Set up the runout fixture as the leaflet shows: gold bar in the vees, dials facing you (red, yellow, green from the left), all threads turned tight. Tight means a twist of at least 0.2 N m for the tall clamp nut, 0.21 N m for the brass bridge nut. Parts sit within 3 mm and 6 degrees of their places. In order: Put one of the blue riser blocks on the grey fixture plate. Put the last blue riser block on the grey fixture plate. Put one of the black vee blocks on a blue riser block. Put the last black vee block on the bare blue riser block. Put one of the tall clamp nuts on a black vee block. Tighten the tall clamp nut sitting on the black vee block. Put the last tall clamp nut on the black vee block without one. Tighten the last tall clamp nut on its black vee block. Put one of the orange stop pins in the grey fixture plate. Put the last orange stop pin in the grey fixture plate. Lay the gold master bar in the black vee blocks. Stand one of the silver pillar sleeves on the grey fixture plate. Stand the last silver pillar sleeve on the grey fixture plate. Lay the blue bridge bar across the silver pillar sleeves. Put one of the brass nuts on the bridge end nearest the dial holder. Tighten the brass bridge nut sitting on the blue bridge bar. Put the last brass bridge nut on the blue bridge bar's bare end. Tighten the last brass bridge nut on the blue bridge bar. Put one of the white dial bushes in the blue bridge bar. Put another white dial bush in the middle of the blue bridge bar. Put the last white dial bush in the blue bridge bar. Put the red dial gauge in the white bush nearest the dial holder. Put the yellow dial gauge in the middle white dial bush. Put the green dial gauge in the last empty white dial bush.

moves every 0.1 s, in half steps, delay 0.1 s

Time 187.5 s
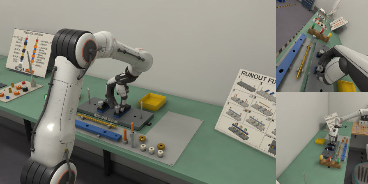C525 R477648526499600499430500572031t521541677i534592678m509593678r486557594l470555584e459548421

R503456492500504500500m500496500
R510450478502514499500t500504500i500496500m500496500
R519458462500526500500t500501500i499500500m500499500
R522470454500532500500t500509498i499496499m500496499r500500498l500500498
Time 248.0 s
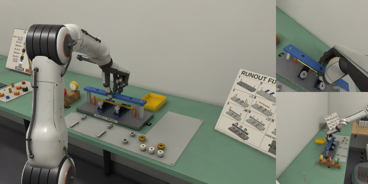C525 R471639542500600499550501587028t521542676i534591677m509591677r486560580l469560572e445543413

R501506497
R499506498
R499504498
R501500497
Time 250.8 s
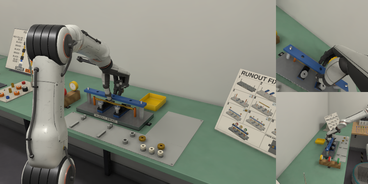C525 R471640542500600499550501587043t521534677i534598678m509598678r486557592l470555581e445543413

R536464437501496502500t500502500m500498500r500500501l500501502
R546480420501494502500t500505499i500498499m500497499r500500499l500501500
R549492412500492500500t501509498i499496499m500495499r500500496l501501497
R550500409498492501500t500498500i500500501m500501500r500500501l501500500
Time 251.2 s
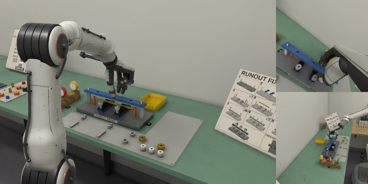C525 R478632530499600500547500588036t521539676i534595678m509595678r486557593l469556584e444540401

R552500408498494501500i500502501r500500502
R553502410498494501500m500503501
R553506410498492501500t500498501
R550514413498492501500
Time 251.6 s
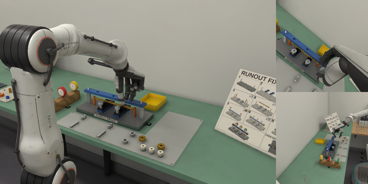C525 R488632513499600500542500591036t521538676i533596678m509596677r486557594l470556584e441539387

R550526413497494499500
R547540417497494499500
R542552426497494499500
R534558442497496499500
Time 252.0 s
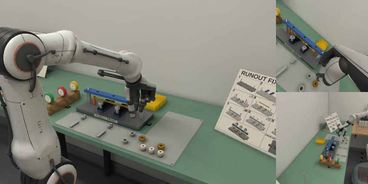C525 R500638492499600501536500593038t521537677i533596678m509596678r486557594l470556584e436539380

R524562459
R514556477497498499500
R506542489
R502522495
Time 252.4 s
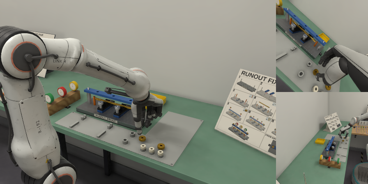C525 R506651483499600500534500594038t521537677i533596678m509596678r486557594l470556584e437539383

hold
hold
hold
hold
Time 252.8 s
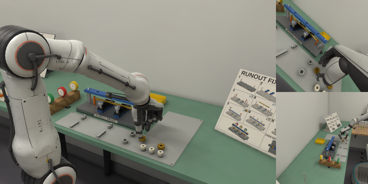C525 R506654482499600500534500594038t521537677i533596678m509596678r486557594l470556584e438539384

hold
R498500501
hold
hold
R500502500
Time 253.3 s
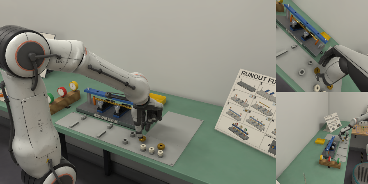C525 R506654483500600500534501594038t521537677i533596678m509596678r486557594l470556584e438539384

R500512500
R499526498
R501532497
R501528497
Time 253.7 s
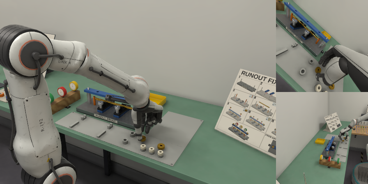C525 R506657483499600500534501594038t521537677i533596678m509596678r486557594l470556584e439539385

R500518500
R500514500
hold
hold
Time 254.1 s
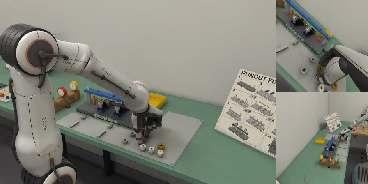C525 R506662483499600499534501594038t521537677i533596678m509596678r486557594l470556584e442539388

hold
Rt500506500i500495500m500495500
hold
Rt500506500i500495500m500495500
Rt500505500i500495500m500495500
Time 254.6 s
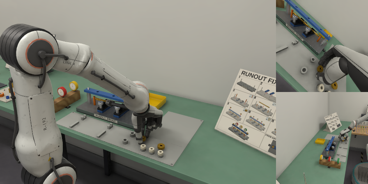C525 R506662483499600500534501594032t521540677i533593678m509593678r486557594l470556584e442539388

Rt500500499i500495500m500495500
Ri500499500m500499500
Rt500507498i500498499m500498499r500500499l500500499
Rt501515497i499496498m500497498r500500496l500500496
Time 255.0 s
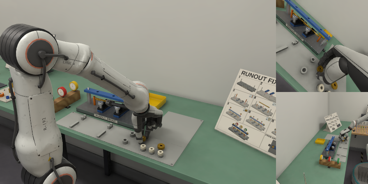C525 R506662483500600500534500594026t521541677i534588678m509588678r486557594l470556584e442539388

Rt501518496i499493498m500494497l501500496
Rt501515496m500493497r500500496l501501496
R500488500r500500496l501501496
R498470501i499492497r500500496
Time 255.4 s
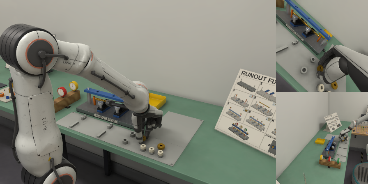C525 R506662483500600500534500594022t522546676i534589678m509589678r486557589l470556580e442539388

R492448508501500502500r500501496l500501497
R482428519501498502500r500501496l500501497
R469420535500496500500
R457422551500492500500i498492498r499501497l500501497
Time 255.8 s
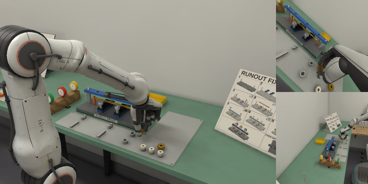C525 R504652485499600500534500594022t522546676i534589678m509589678r486557584l470558576e438539383

R448434561498492501500
R442446568498492501500r499502498l500501498
R438460570501490502500
R434466574503490501500
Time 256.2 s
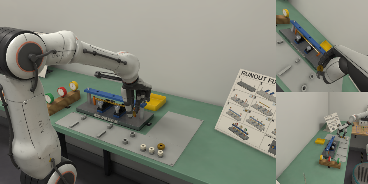C525 R493637497500600499528501596022t522546676i534589678m509589678r486559581l469559573e437539381

R434474576503490501500r500502499
R434480576502490504500
R433488576502490504500
R431494579503490501500
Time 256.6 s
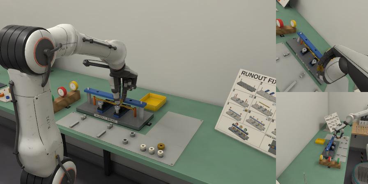C525 R479631514500600498521502598022t522546676i534589678m509589678r486561580l469559572e441539388

R433498576503490501500
R431498577503488503500
R431500577503488503500
R433500576503490501500
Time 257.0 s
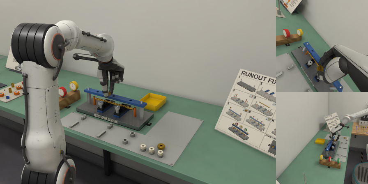C525 R465631529500600498515502599022t522546676i534589678m509589678r486561580l469559572e444540400

R431498579503490501500
R433498576504490500500
R438500570504492500500
R443498565503492503500
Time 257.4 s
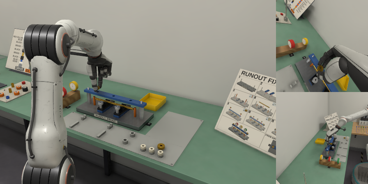C525 R448631548500600498506502600022t522546676i534589678m509589678r486561580l469559572e443544415

R455500552503492503500
R468504537
R484504520503498501500
R494500507503498501500
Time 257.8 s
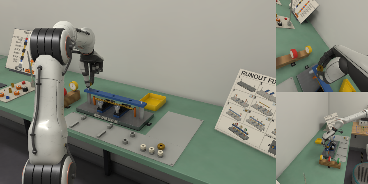C525 R437632560500600498501502600022t522546676i534589678m509589678r486561580l469559572e441548426

hold
hold
hold
hold
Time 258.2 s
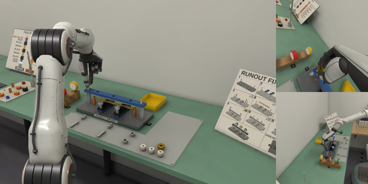C525 R437632562500600499500501600022t522546676i534589678m509589678r486561580l469559572e441548427

R503498497
hold
hold
hold
R500498496501500497500
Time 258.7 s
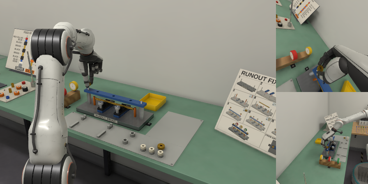C525 R437632562500600499500501600022t522546676i534589678m509589678r486561580l469559572e441548427

R499502494501500493500
R498506494503500492500
R498506496
R501506497
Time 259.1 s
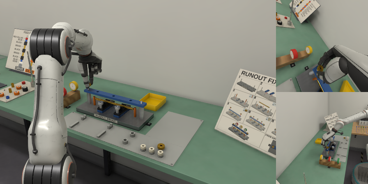C525 R437633561504600500500500600022t522546676i534589678m509589678r486561580l469559572e441548426

R501506497
R501508497
R501508497
R501504497t500513497m499492497
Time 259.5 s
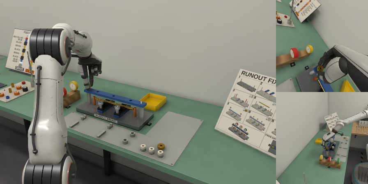C525 R437635561504600501500499600022t522546676i534589678m509589678r486561580l469559572e441548426

hold
R501498497
hold
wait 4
R501498497500514500500
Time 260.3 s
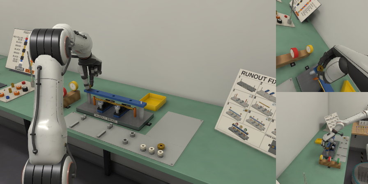C525 R437636561504600501500499600022t522545677i534589678m508588678r486561580l469559572e441548426

R500498496500528500500
R498498496499534498500
R499498498499534498500
R499498498499534498500
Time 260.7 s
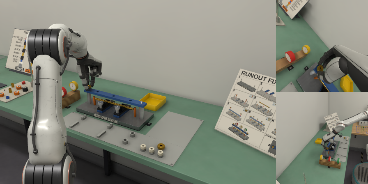C525 R437636561504600499520500598022t521546677i534589678m508588678r486561580l469559572e439548426

R501498497500534500500
R499498498501534497500
R499498498501534497500
R499498498499532498500
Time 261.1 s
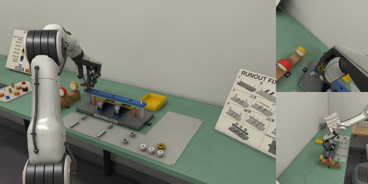C525 R436636561504600499545499589022t521545677i534589678m508588678r486561580l469559572e436550429

R501498497499532498500
R499498498499534498500
R499498498499534498500
R501498497500534500500
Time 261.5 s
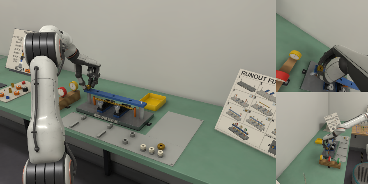C525 R436636561504600498567499574022t521545677i534589678m508588678r486561580l469559572e433552433

R499498498500532500500
R499498498497532499500
R499498498497530499500
R501496497499518498500
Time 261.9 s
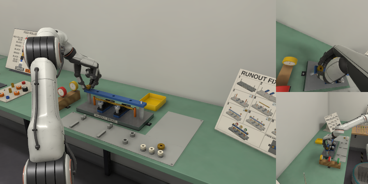C525 R436636561503600497582499558022t521545677i534589678m508588678r486561580l469559572e431556439

R501492497499506498500
hold
hold
Rt501510497i499494498m500495497
Rt500503499i500498499m500498499
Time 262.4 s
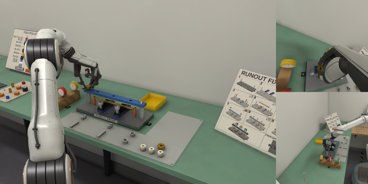C525 R436636561503600496586499550022t521545677i534589678m508588678r486561580l469559572e429559441

Rt500499500i500501500m500501500
Rt500499500i500501500m500501500
Rt500499500i500502500m500502500
Rt500498500i500502500m500502500
Rt500494500i500505500m500505500r500499502l500499502
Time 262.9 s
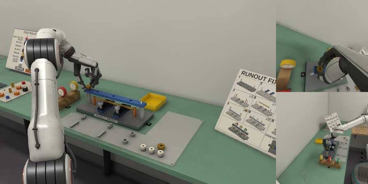C525 R436635561504600496586499550026t521543677i534591678m508590678r486561580l469559572e429559441

Rr500498506
Rt501497500i500502500r500498504l501497507
Rm501501500r500498509l501498505
R502498499501500502500
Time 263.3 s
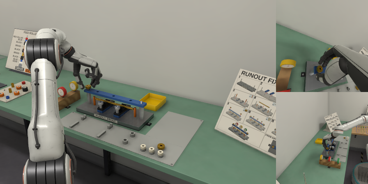C525 R436635561504600496586499550036t521538677i534595678m508594678r486559584l469558574e429559441

R508500514504494505500r500499506l500500502
R514500529508490508500r500500503l500500502
R520500537505488507500r500500502l501500502
R526498537503488501500t500503499l501500502
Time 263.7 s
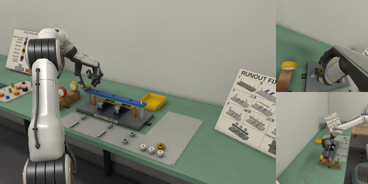C525 R437635565500600499584500554038t521535677i534595678m509595678r486557592l469556580e431559442

R537498526502488499500t500507499r500500501l501500502
R546498506502488499500t498509498l500500503
R542498482503488501500t495507498
R532498463502488499500t489507498
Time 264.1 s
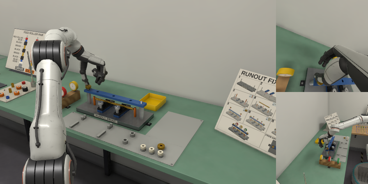C525 R443636571499600499579501561039t530535677i534595678m509595678r486557594l470556583e434560444

R508498453500486500500t486500500
R481500456500486500500t492496501
R463500474500488500500t497494501
R455498495500488500500t500494501
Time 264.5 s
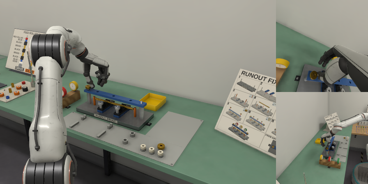C525 R446636563499600500573501568030t517544675i534595678m509595678r486557594l469556584e436553435

R460498519500488500500t504495502
R472500536500488500500t508498502
R493500544500488500500t510503501
R518498542500488500500t509508499
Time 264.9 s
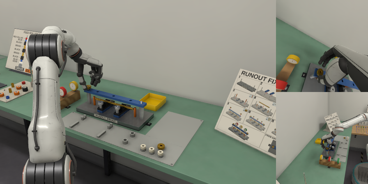C525 R437636566500600499567501575044t514530678i534595678m509595678r486557594l469556584e434555437

R537496526503488501500t505511498
R548496506503490501500t500512498
R544496481503488501500t495509498
R532498463502488499500t490505499
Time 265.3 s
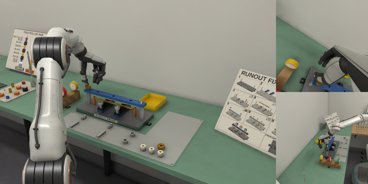C525 R441636572499600499560501580035t533538677i534595678m509595678r486557594l469556584e436557440

R506498454502488499500t489497501
R480500458500488500500t493493502
R460500473500488500500t497490502
R451502492498488501500t501489502
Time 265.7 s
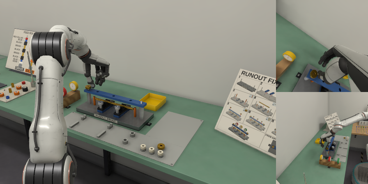C525 R444636565500600500553500585026t517548675i534595678m509595678r486557594l469556584e438551432

R455500517498488501500t506490502
R470498537500488500500t509497501
R495498544501488502500t509503500
R517498540501488502500t506508499
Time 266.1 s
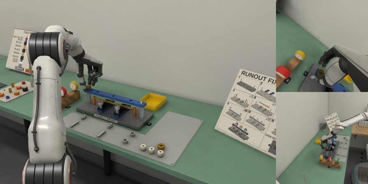C525 R435636567500600499545501590045t518529678i534595678m509595678r486557594l469556584e436553434

R537498526503488501500t503510499
R546498506502488499500t498511499
R544496481502488499500t493508499
R534498462502486499500t490503500
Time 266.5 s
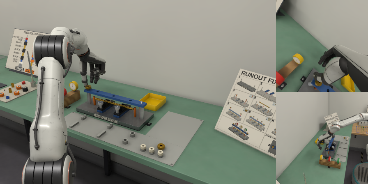C525 R439636573499600499537501593035t534539677i534595678m509595678r486557594l469556584e438556438

R508498451501486502500t488495501
R481502456500488500500t490488502
R460500472500488500500t495485503
R451502492498488501500t501486502
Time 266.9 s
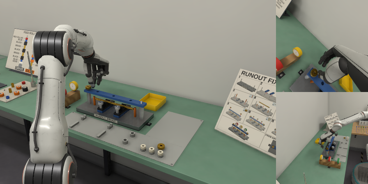C525 R443636566500600500528500596026t517548675i534595678m509595678r486557594l469556584e440550430

R457502516498488501500t506492502
R469502535500488500500t509499501
R492498543501488502500t508505500
R515498541501488502500t506511499
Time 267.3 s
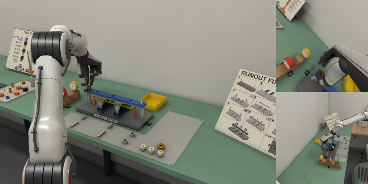C525 R434636568500600499519501598048t518526678i534595678m509595678r486557594l469556584e438552433

R537498526503488501500t501513498
R548498506502488499500t496511498
R546498480502488499500t491509498
R534498462500486500500t488500500
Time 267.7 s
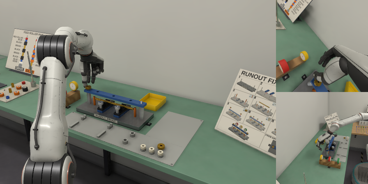C525 R437637574499600499510501599031t534542676i534595678m509595678r486557594l469556584e441555438

R508500451500486500500t490493502
R483500451500488500500t493487503
R473502457t498486503
R473506468t503489502
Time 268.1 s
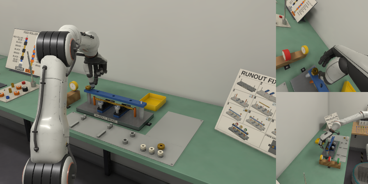C525 R442636567500600500502500600026t517548674i534595678m509595678r486557594l469556584e442551431

R484502483t504496501
Rt504501500
Rt503503500
hold
